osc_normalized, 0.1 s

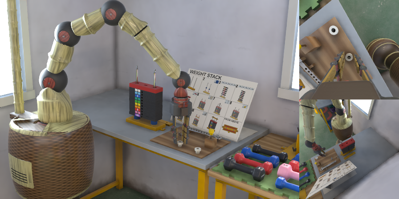R 334 -502 765, 0 -1 -100, -84 54 0, 32. Base. Camera -1257 -1561 1562, 75 58 -30, 62 -79 1

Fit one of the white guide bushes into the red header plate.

[0.000, 0.000, 0.000, 0.000, 0.000, 0.000, 1.00, 0.000, 0.000, 0.000]
